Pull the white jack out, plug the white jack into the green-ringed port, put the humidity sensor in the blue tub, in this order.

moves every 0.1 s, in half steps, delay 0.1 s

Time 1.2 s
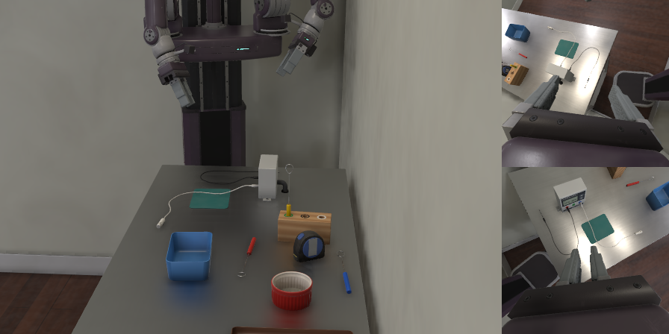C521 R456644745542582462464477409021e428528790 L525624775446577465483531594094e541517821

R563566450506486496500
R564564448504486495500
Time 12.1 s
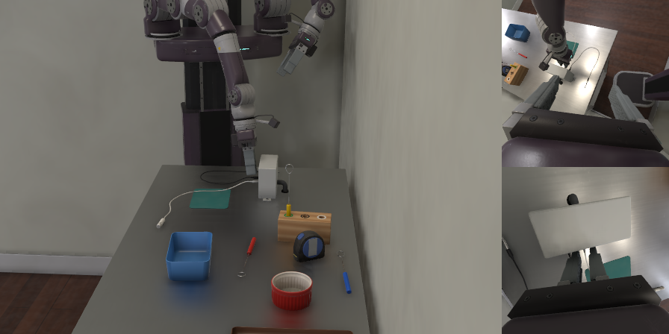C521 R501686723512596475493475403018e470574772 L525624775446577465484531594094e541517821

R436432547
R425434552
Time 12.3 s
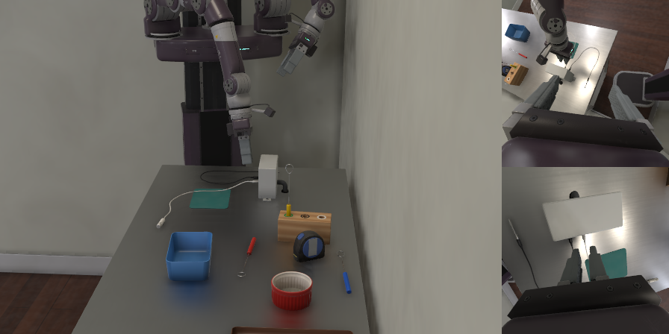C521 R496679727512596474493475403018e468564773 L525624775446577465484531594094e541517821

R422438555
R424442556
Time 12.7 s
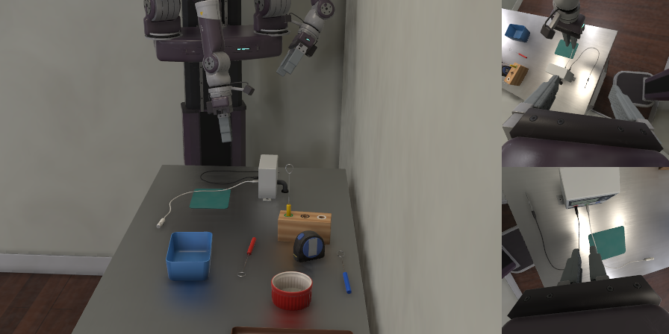C521 R481665736513596474493475403018e459547778 L525624775446577465484531594094e541517821

R472480526
hold
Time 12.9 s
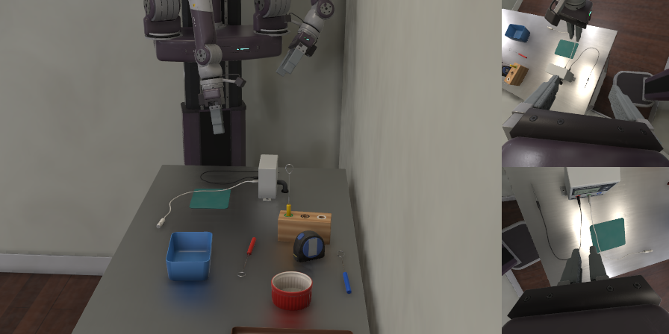C521 R475661740513596474493475403018e455543781 L525623776446577465484531594094e541517821

hold
hold
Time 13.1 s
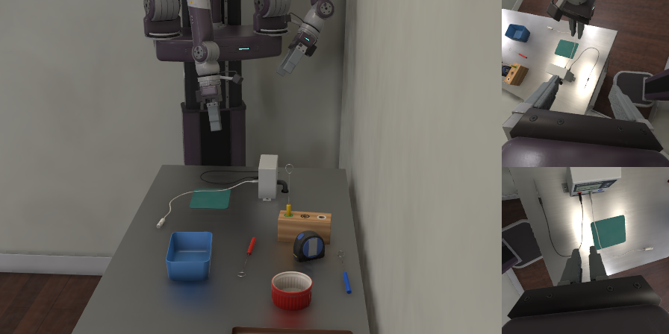C521 R474660742512596474493475403018e454541782 L525623776446577465484531594094e541517821

hold
R497498503 B500498502
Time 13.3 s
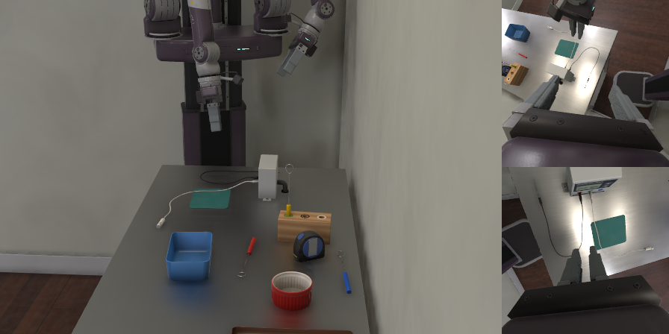C521 R474661741512596475493476403018e454542782 L525624775446577465484531594094e541517821

B499493506
B497485513
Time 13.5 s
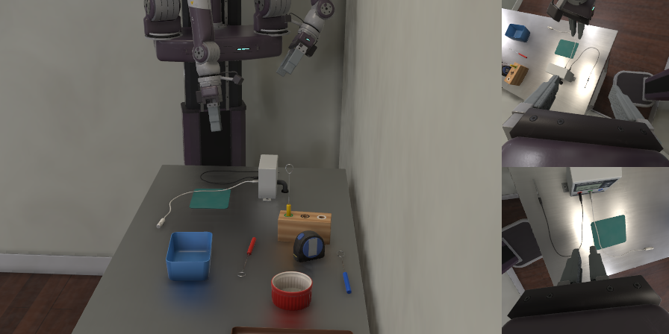C521 R474660742512596475493476403018e454541782 L525624776446577465483531594094e541517821

B496477520
B496470526
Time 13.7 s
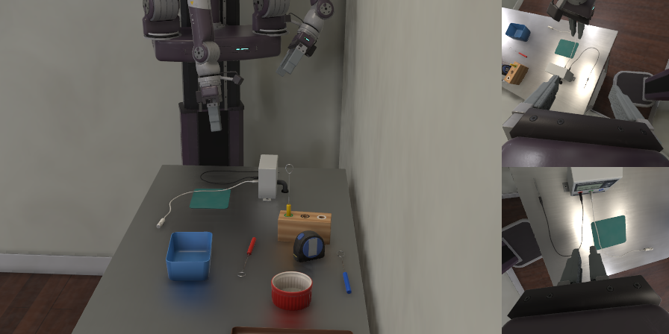C521 R474661742512596475495476403018e452541782 L525624776447577464482531593094e538517822

B495463532
B494456537
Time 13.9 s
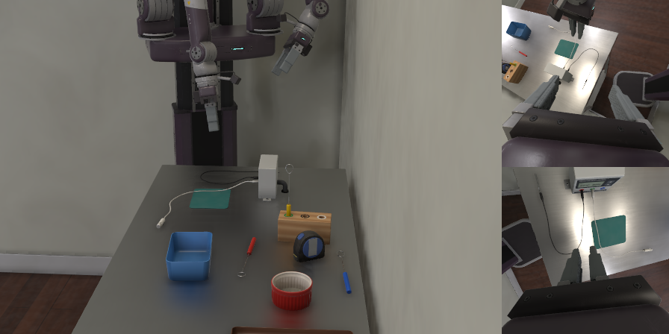C521 R472660742513596475499475403018e449541781 L521624779448577462478531593094e533517824

B493449543
B493445547
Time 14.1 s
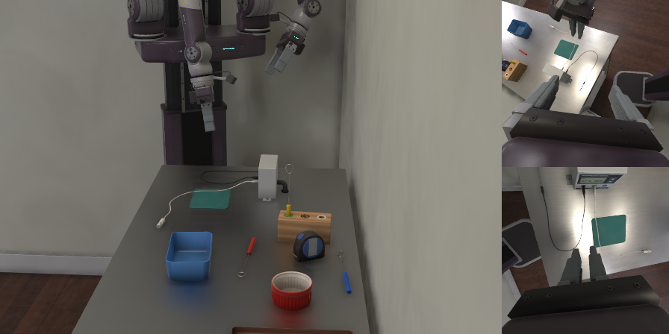C521 R469661742514596476504476403018e444541779 L516624781450577459473531591094e526517828

B492440552
B492435556
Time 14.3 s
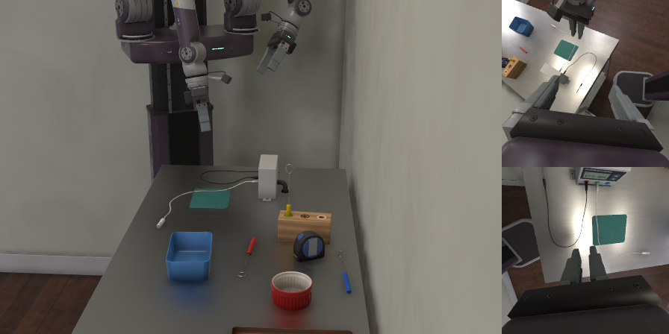C521 R466661742516596477510476404018e438541778 L510624784453577456467531589094e517517831

B492432558
B492430560
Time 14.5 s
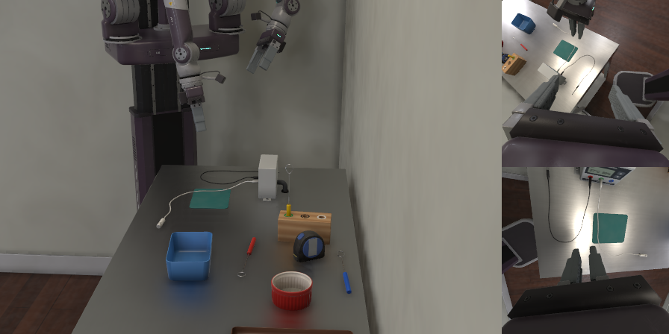C521 R462660741518596479518475405018e432542775 L502624787457577452460531586094e505517834

B492428562
B492427562
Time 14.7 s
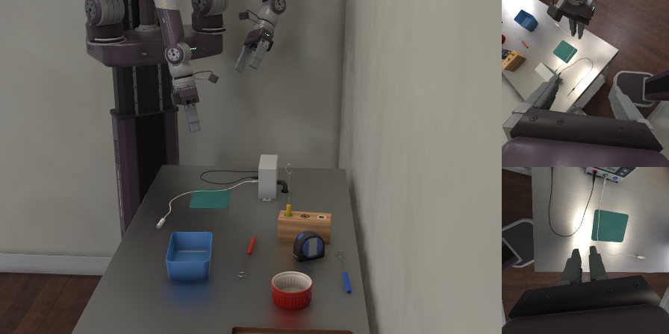C521 R457661740520596480527475407018e425542771 L493623789461577449452531582094e493517837

B491427563
B491429562
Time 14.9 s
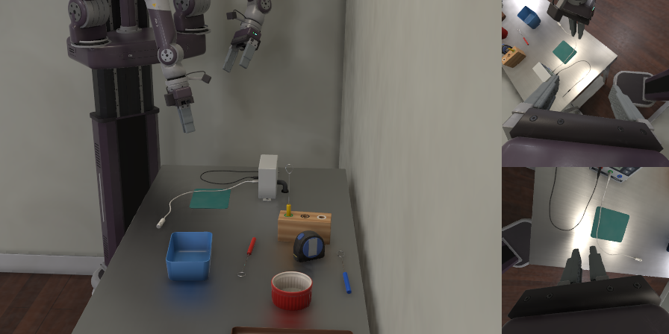C521 R453661739521596482535475410018e418542766 L485624791466577445445531577094e479517838

B492430560
B492432558
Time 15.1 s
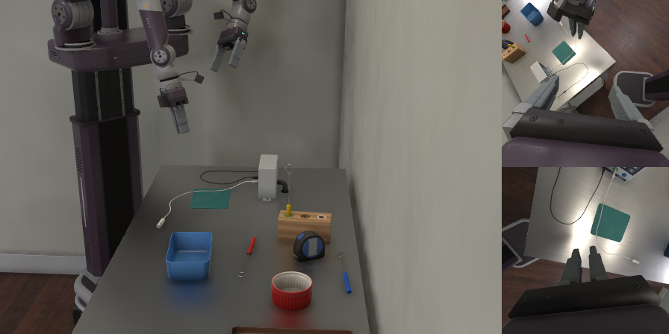C521 R448660736523596485545475414018e408542759 L473623792473577442436531571094e460517838

B492435556
B492439553
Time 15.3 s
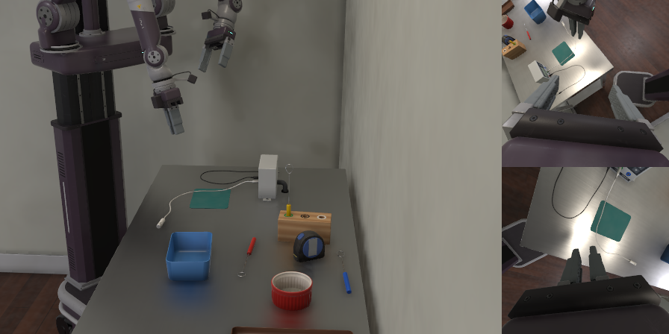C521 R445660735524596486551475417018e405542756 L467623792477577440432531566094e453517838

B493444548
B494449543
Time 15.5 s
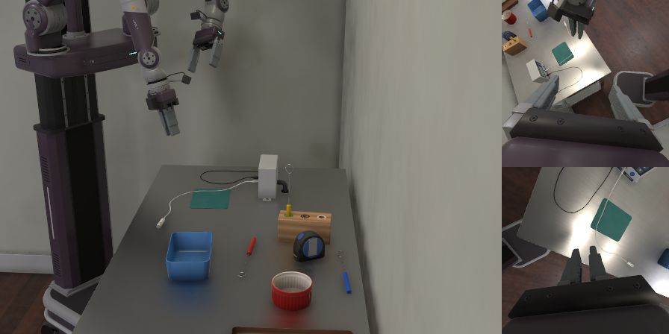C521 R442661733525596488557476422018e401542751 L459623791482577439427531561094e442517836

B494455538
B494462533
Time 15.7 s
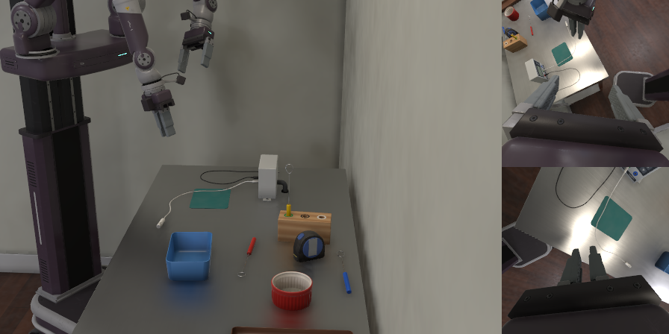C521 R439660730526596490562475426018e397542746 L452623790486577438423531556094e433517834

B495469527
B497477520
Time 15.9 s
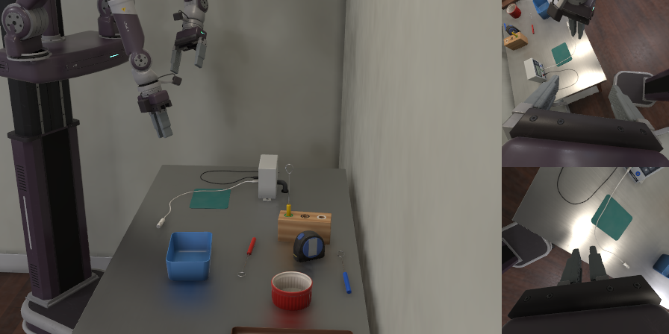C521 R437661729527596492566476429018e394542742 L447623789489577437420531552094e425517832

B498484514
B499492507
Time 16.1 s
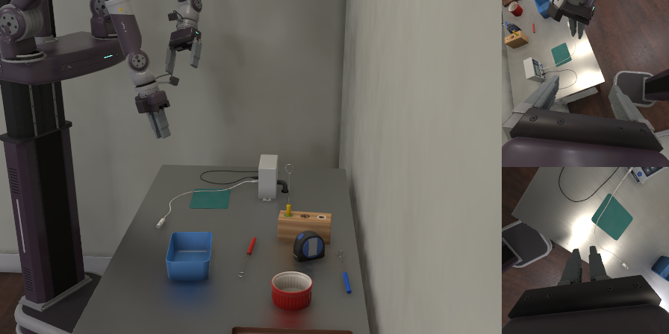C521 R436661728527596492568476431018e393542740 L444623788491577437419531549094e421517830

B500496502
B503495500
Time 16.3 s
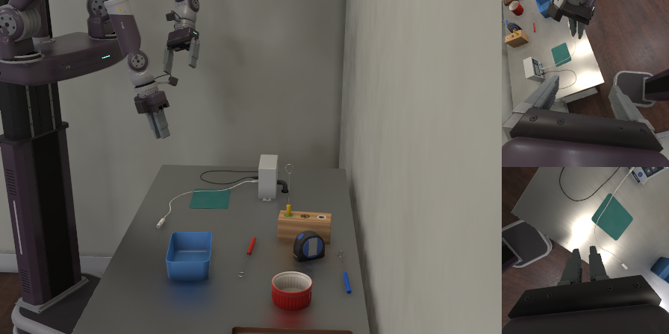C521 R436661727527596493569476432018e392542738 L443623788492577437418531548094e419517829

B506489500
B509483499
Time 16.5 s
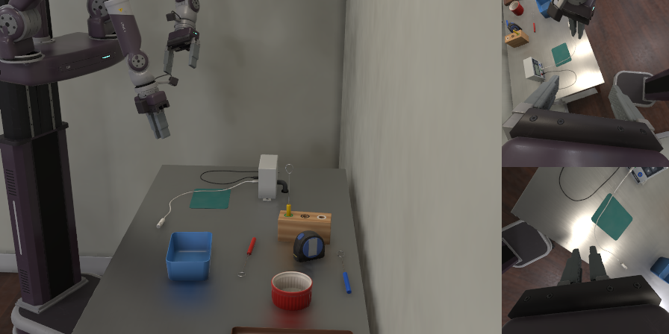C521 R436660727527596493569475432018e392542737 L444624788492577436418531548094e419517828

B511477499
B514471500
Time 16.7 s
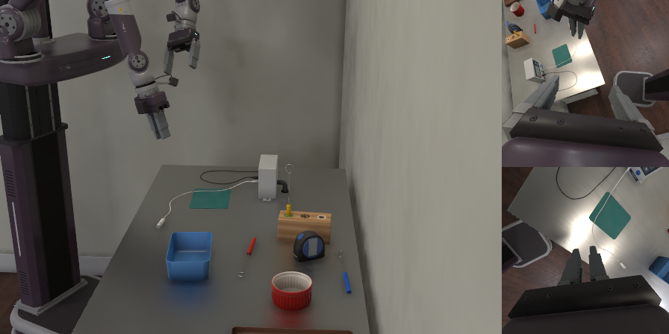C521 R436660724527596492569475432018e392542734 L444624784491576436418531548094e419517825

B517466500
B520461499
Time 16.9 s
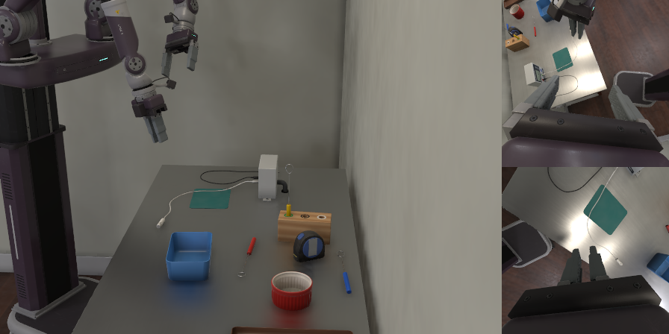C521 R435661716527596493569475432018e392542727 L443624777492577436418531548094e418517818

B522457499
B524453500
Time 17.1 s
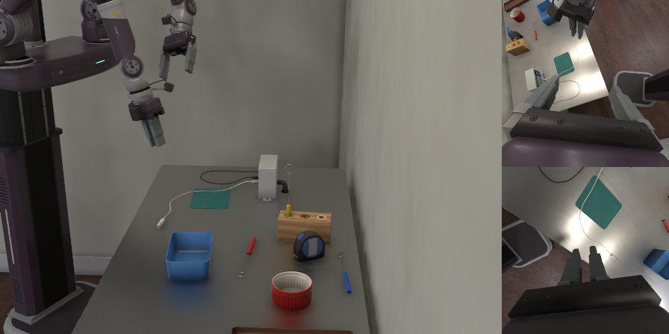C521 R434660707527596492569475432018e391542718 L442623768491577436418531549094e418517809

B527448500
B528444499
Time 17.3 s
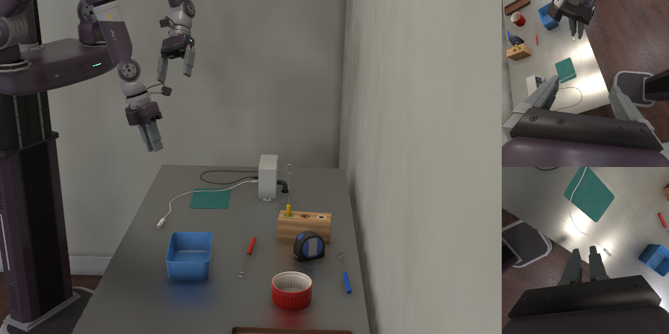C521 R434661696527596492569475432018e390542707 L442624757491577436418531549094e417517798

B529441499
B531438499
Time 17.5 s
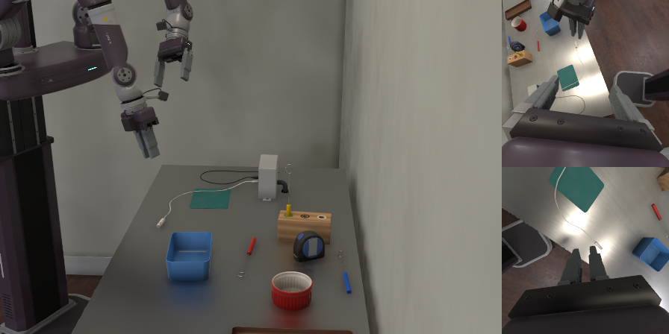C521 R433661683527596492569475432018e389542694 L441624743491577436418531549094e417517784

B533436499
B533436499
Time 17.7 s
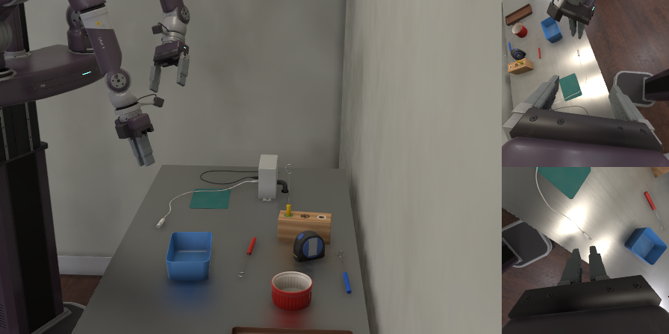C521 R432660668527596492569475432018e388542679 L439624729491577436418531549094e416517770

B534434499
B533434499
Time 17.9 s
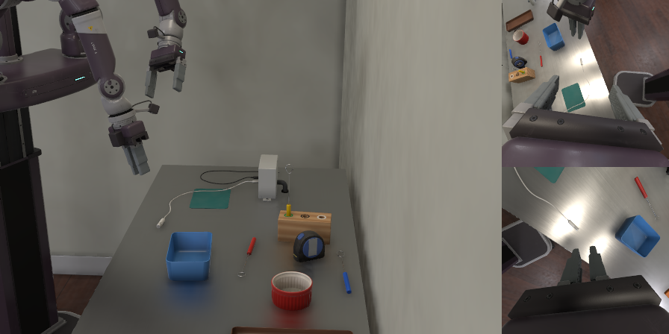C521 R431661652527596492569475431018e387542663 L439624713491577436418531549094e415517754

B534432500
B534433500
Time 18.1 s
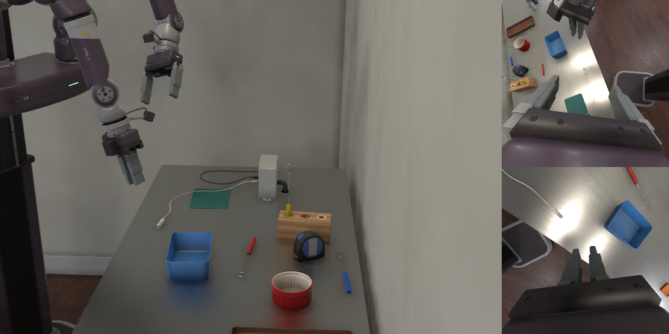C521 R430661636527596492568476431018e386542648 L438624697491577436419531549094e414517738

B533435499
B532436499
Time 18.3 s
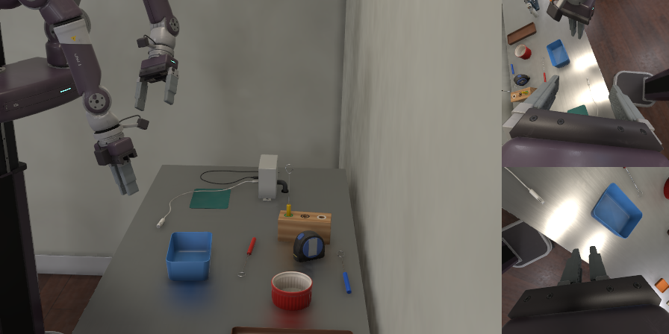C521 R429660620527596492568475431018e385541632 L436623681491577437419531549094e413517722

B531437499
B530441499
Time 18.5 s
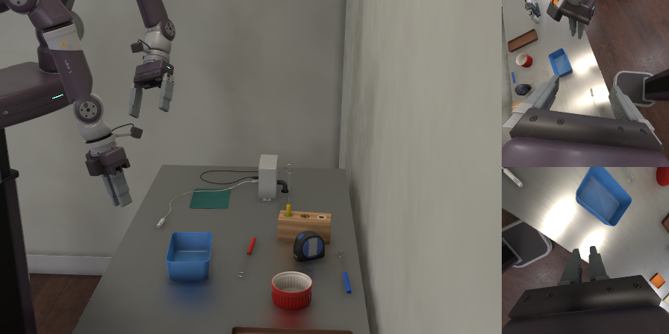C521 R427661605527596492568476431018e384541616 L435624665491577437419531549094e411517707

B529443499
B527447499
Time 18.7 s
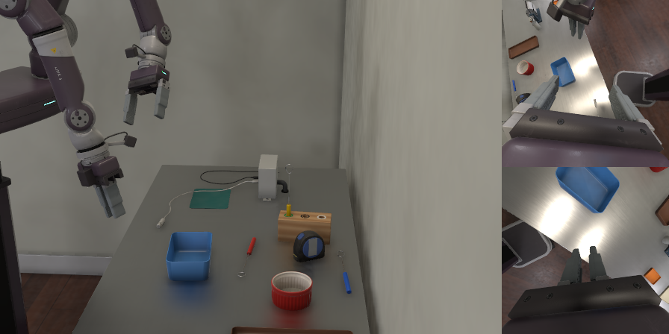C521 R426661587527596493568476431018e382541595 L434623647491577437419531549094e410517686

B525450500
B523454500
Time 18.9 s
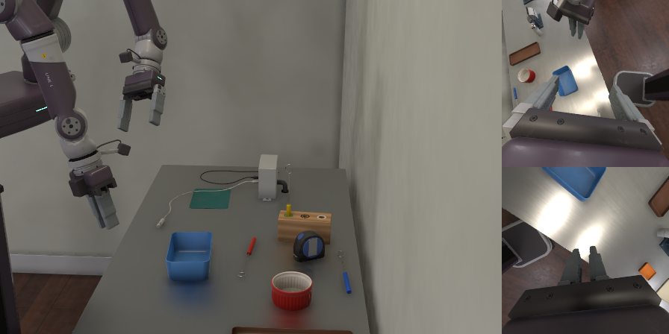C521 R425661577527596493568476431018e381541589 L433624638491577437419531549094e410517680

B520460500
B518464499
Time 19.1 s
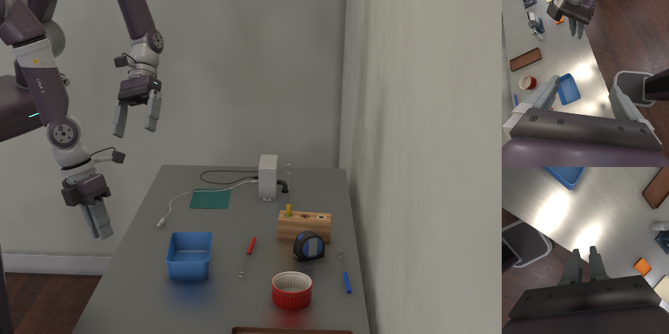C521 R424661566527596493568476431018e381541578 L432624626491577437419531549094e409517668

B516469499
B513475500
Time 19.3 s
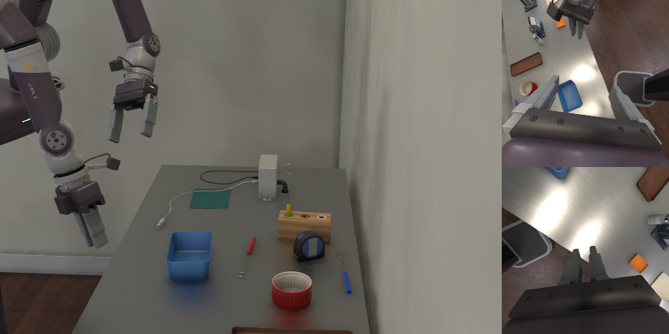C521 R423661555527596492568476431018e379541565 L431623616491577437419531550094e408517656

B510481500
B507486500
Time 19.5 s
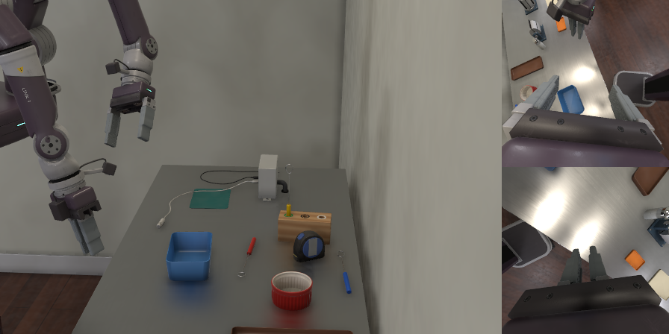C521 R423661550527596493568476431018e379541563 L431623611491577437419531550094e408517653

B504492500
hold
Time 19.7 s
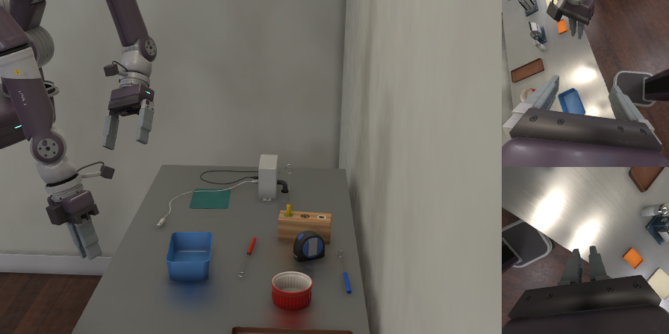C521 R423661547527596493568476431018e379541559 L431624607491577437419531550094e407517650

hold
hold
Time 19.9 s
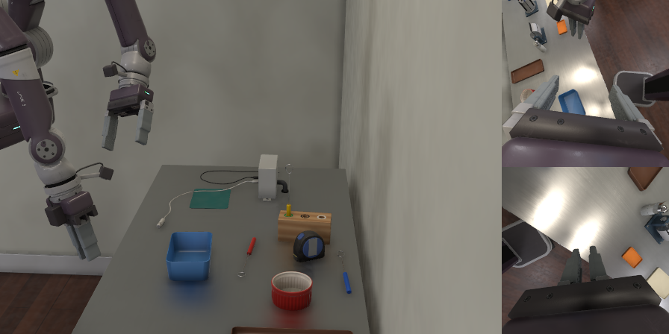C521 R423661546527596493568476431018e379541558 L431623607491577437419531550094e407517649

hold
hold
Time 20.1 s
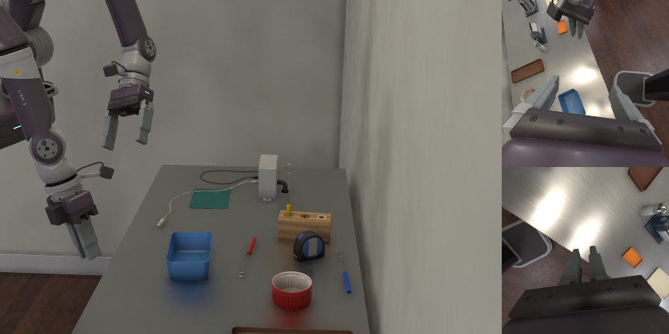C521 R423660547527596492568475431018e379541558 L431623607491577437419531549094e407517649

hold
hold
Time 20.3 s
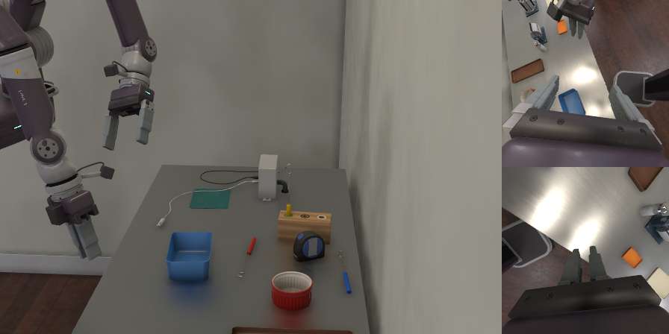C521 R423661547527596492568476431018e379542558 L431624607491577437419531549094e407517649

hold
L506516502504494501460
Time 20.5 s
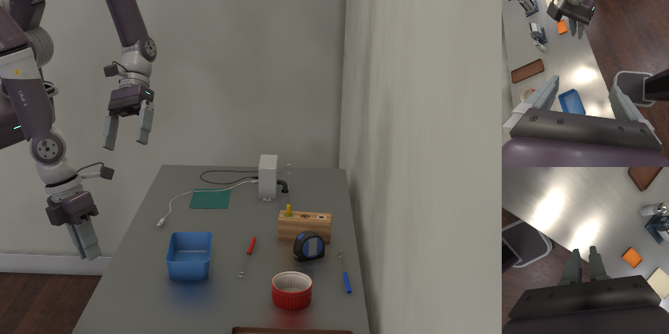C521 R423661547527596492568476431018e379542558 L431624607491577437419531550094e407517649

L514540503507486503460
L526566504513478505460
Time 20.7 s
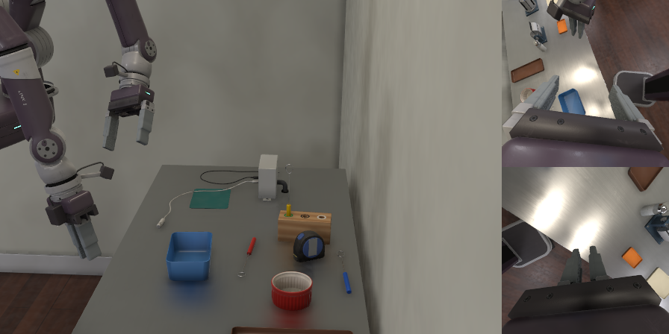C521 R423660547527596492568475431018e379541558 L431625607491577437418530549089e408518649

L534584507517470505472
L537594509521468506500
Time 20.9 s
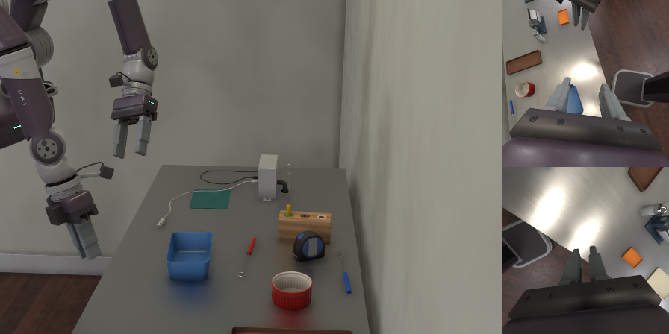C521 R423660547527596492568475431018e379542558 L434632608494580440414526543049e413522647

L539596511521466506500
L539596511521466506500
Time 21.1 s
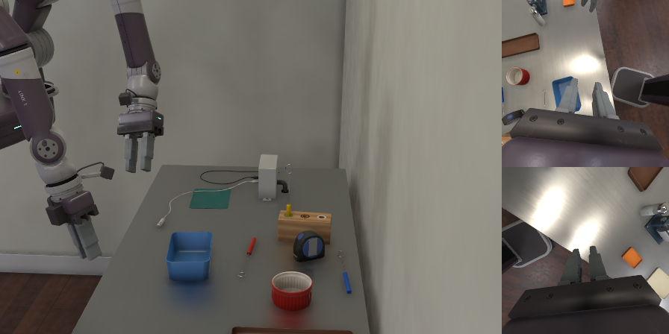C521 R423661547527596492568476431018e379542558 L439642608498584445409521535030e418528645

L537594510521466506500
L537596510522466505500
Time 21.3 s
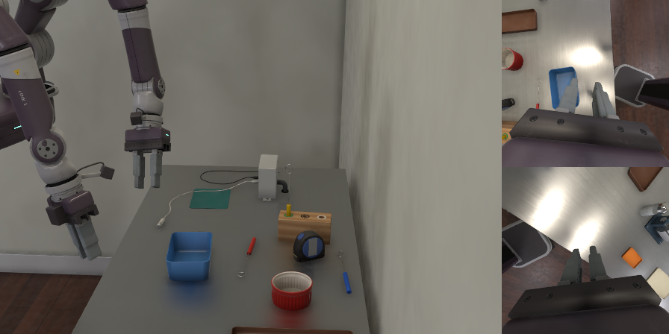C521 R423660547527596492568475431018e379541558 L443652609502587451404516525030e423536642

L535592510520466504500
L529572507516472502500
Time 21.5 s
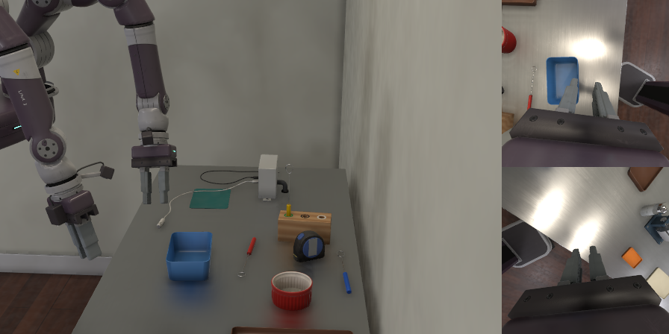C521 R423660547527596492568475431018e379541558 L447663610505591458402512514030e427544639

L521548506512480503500
L509522504506490500500
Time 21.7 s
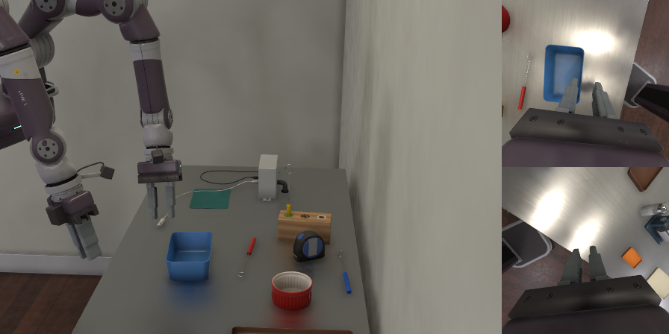C521 R423661547527596492568475431018e379541558 L451671611507593464401509504030e430551637

L502506501
hold
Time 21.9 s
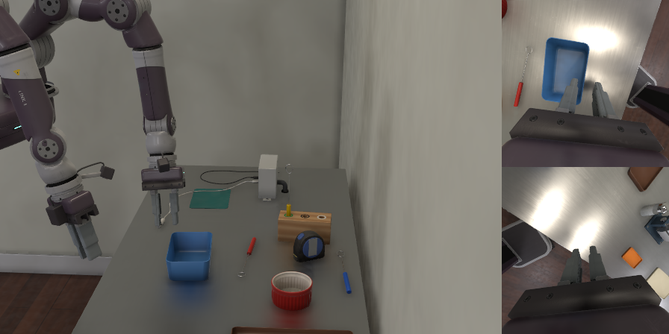C521 R423661547527596492568476431018e379541558 L452675612507594467400508500030e431553636

hold
hold
